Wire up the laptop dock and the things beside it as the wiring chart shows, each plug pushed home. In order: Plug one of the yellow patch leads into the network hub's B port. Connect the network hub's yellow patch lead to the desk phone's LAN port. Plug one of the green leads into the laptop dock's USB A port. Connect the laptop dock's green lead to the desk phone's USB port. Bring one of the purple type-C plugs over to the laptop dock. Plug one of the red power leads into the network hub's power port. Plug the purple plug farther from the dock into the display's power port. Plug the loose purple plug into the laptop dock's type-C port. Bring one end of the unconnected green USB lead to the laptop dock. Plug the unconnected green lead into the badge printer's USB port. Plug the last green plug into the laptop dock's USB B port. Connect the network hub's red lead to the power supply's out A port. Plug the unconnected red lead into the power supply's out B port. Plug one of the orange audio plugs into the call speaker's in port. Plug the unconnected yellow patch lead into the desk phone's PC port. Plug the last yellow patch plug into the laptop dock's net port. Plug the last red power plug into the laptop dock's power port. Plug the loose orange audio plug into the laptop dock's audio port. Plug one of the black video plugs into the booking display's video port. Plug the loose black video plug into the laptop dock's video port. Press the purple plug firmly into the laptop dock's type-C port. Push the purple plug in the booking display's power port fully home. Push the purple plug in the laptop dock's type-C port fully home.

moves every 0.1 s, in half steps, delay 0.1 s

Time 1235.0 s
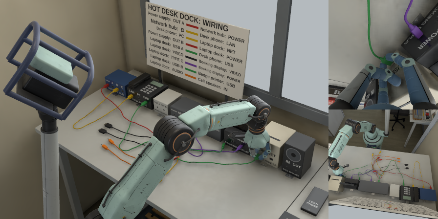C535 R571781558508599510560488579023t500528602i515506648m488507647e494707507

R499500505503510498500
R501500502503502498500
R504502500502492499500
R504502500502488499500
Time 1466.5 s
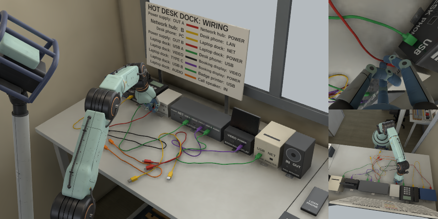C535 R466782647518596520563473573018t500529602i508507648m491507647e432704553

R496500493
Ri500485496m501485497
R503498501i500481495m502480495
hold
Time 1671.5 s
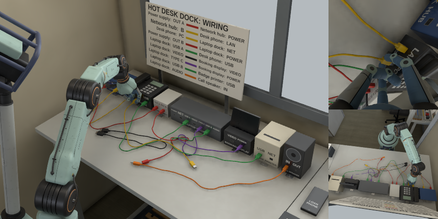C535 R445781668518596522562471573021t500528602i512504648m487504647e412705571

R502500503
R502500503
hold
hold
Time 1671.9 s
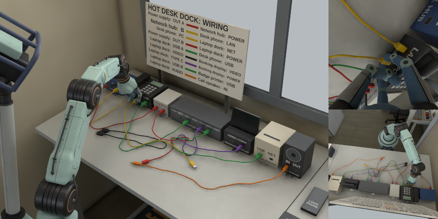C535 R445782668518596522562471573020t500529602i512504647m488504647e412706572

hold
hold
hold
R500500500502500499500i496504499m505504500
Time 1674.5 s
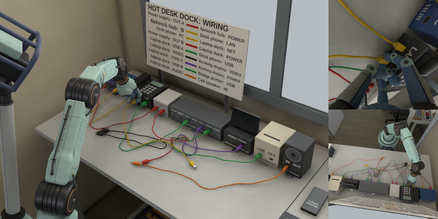C535 R445781668522594527561465572021t500529602i513504647m487504647e411703570

R484500481
R483504480
R483508480501496497500
R484512481501492497500
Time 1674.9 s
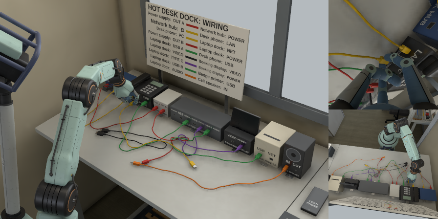C535 R441782664522594527560465572021t500529602i513504647m487504647e410699566

R485516483502492499500
R487518486502492499500
R491520492500494500500
R495520496
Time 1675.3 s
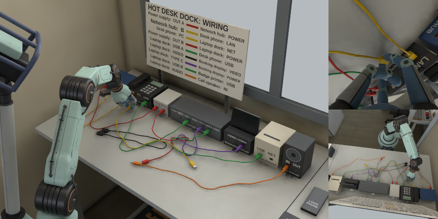C535 R439786661522593530555463575021t500529602i513504647m487504647e409696563

R499518498500500500500
hold
R500502500
hold
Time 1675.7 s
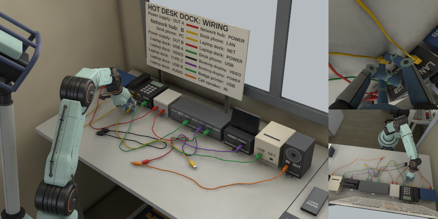C535 R438788660522593530555463575021t500529602i513504647m487504647e409697563

hold
hold
Ri506503500m493504500
Ri510506500m488507499
Ri513507500m489506498
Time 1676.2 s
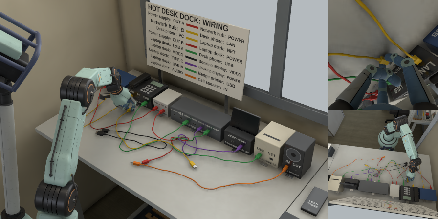C535 R438788660522593530555463575024t500528602i515506647m485506647e409697563

Ri507504500m493505500
Ri499501500m501501501
Ri495500500m504500501
Rm505499500
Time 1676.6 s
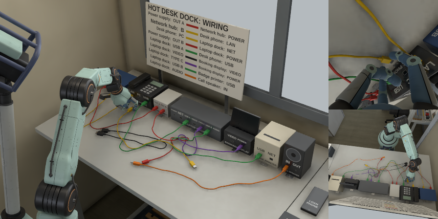C535 R438788660522593530555463575036t500529602i522510647m477511646e409697563

hold
hold
R500500500497500502500
R500500500493498504500
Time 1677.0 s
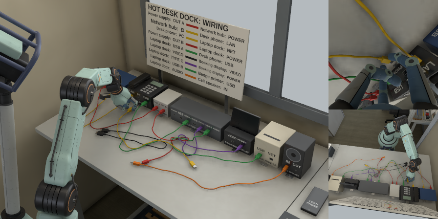C535 R438788660522593529555464575032t500529602i519510647m481511646e409697563

R500498500490498506500
R499498498489500509500
R497498499491500508500
R497500499491498505500
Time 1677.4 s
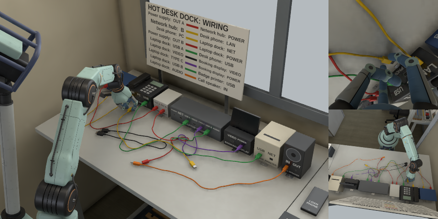C535 R438788660516596523556472578031t500528602i519510647m481511646e410699566

hold
R500500500498500501500
hold
hold
hold
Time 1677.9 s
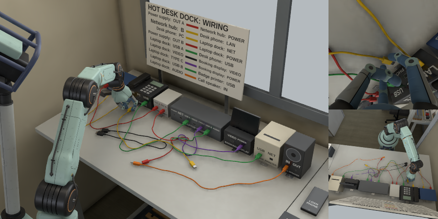C535 R437788660514597520556476579031t500529602i519510647m481511646e411700567

hold
hold
hold
hold
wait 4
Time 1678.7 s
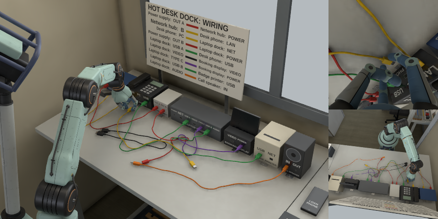C535 R437788660514597520556476579031t500529602i519510647m481511646e411700567

hold
R502502499
R502504499501502502500
R500506500
R500508500
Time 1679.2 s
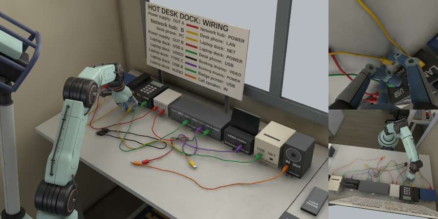C535 R438789660514597520557476579031t500529602i519510647m481511646e411700567

R500510500
R500510500
R500500500i499500499
hold
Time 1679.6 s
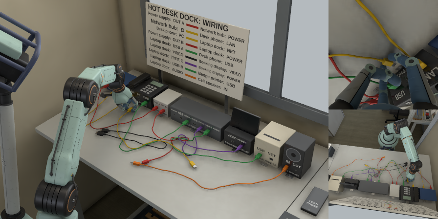C535 R437790660514597521557475578031t500528602i518511647m481511646e411701567

hold
hold
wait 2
R500498500
R500496500
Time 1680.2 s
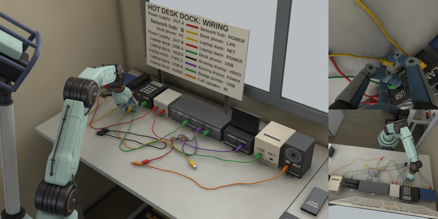C535 R437790660514597520557476578031t500529602i517510646m481511646e411701567

hold
hold
hold
Ri493496500m508495500
hold
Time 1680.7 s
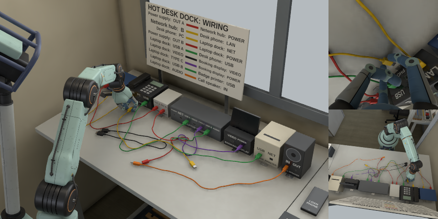C535 R437789660514597520557476578031t500529602i517510646m481511646e411701567

Ri494496500m507496500
Ri494497500m507497499
Ri491496499m510496498
Ri488495497m513495496
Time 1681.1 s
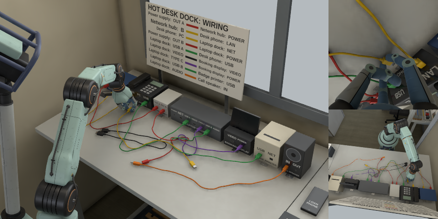C535 R438789660514597520557475578023t500528602i514507648m486507648e411701567

Ri485494495m516494494
Ri483494492m518494491
Ri482495489m520494489
hold
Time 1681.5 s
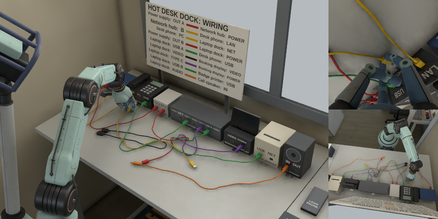C535 R438789660514597520557475578021t500529602i513505649m487505649e411700567

hold
hold
R499496498
R499488498
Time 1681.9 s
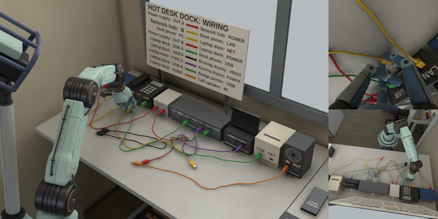C535 R438789660514597520557475578020t500529602i513504647m488504648e411701567

R500482500
R502480503
R506480506500506500500
R511482510502510499500
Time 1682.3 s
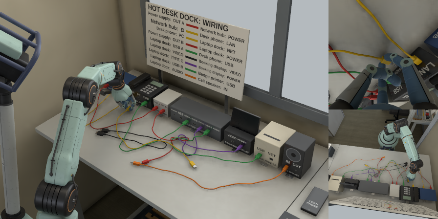C535 R438786660514597520557476578020t500528602i513503647m488503647e411700566

R513486514503512498500
R515488517503512498500
R515492517502508499500
R515496517502504499500
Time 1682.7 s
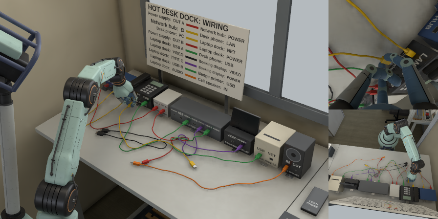C535 R440782663516596520563474573020t500529602i513503647m488503647e411701568

R514498515
R510500513
hold
R501498502
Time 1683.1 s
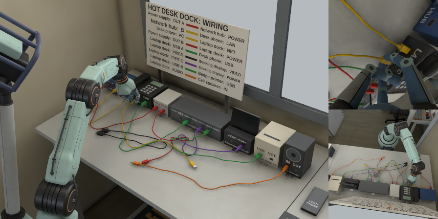C535 R443782666517596521564473572020t500529602i513503647m488503647e412704571

hold
hold
hold
R503500501
R505500501
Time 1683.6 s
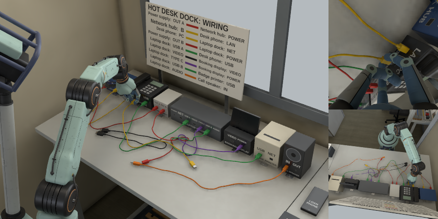C535 R443781666517596521564473572020t500529602i513503647m488503647e412704571

R505500501
R504500502
R502500503
R503502505
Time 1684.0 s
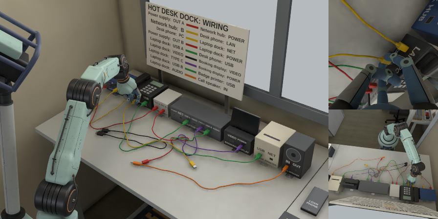C535 R444781667517596521564473572020t500529602i513503647m488503647e412705571

R505500504
R504500502
R502500503
R502500503
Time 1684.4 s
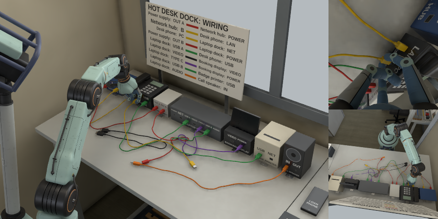C535 R445781668517596521564473572020t500529602i513503647m488503647e413706572

hold
hold
hold
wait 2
R502500503
